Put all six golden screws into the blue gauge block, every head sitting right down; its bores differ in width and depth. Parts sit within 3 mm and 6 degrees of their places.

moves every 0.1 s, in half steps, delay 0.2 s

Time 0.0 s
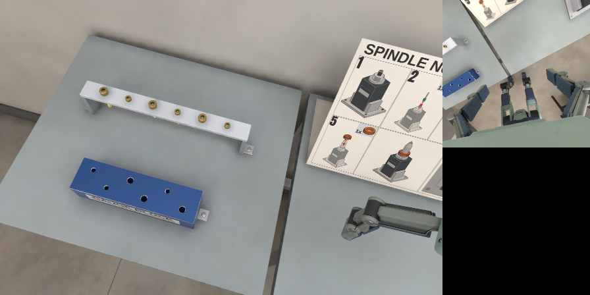C566 R561599256500600500587500451138e507502192

hold
B500502500
B501508500
B502515500
B502522500
B503527500
B503531500
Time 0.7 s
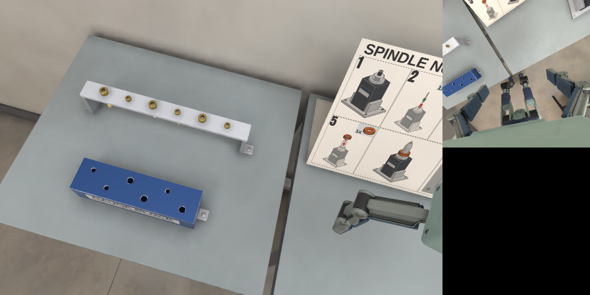C566 R557599259500600500587500451138e504502194

B503533500
B503532500
B503529500
B503524500
B502519500
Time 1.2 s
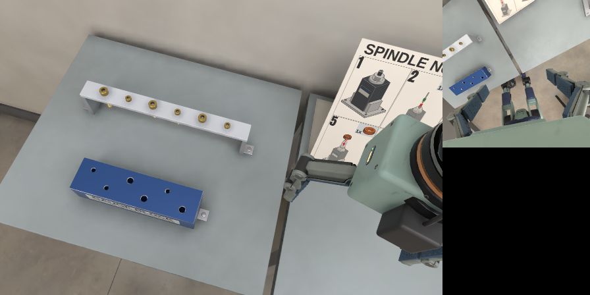C566 R543599269500600500587500451138e490502204

B501513500
hold
hold
hold
hold
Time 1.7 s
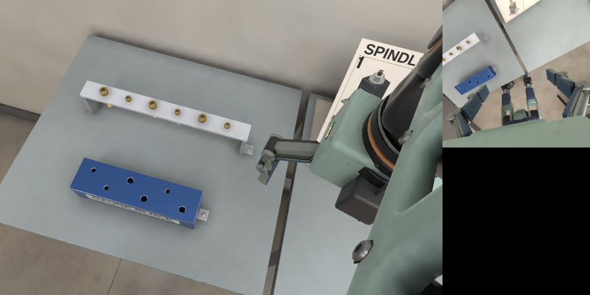C566 R537599273500600500587500451138e483502209

hold
hold
hold
R489504504
R473510509500498500500
R451518516500494500500
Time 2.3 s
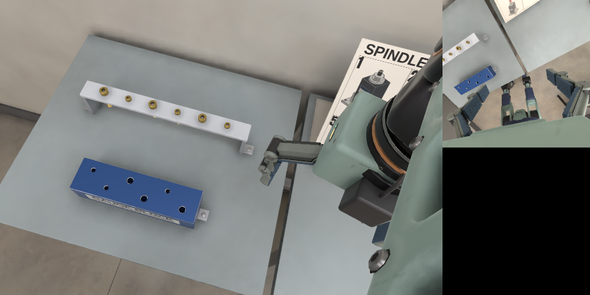C566 R537599273500600500587500451138e483502209

R432526523500494500500
R417532528500492500500
R408536533500490500500
R407536531500492500500
R405536532500492500500
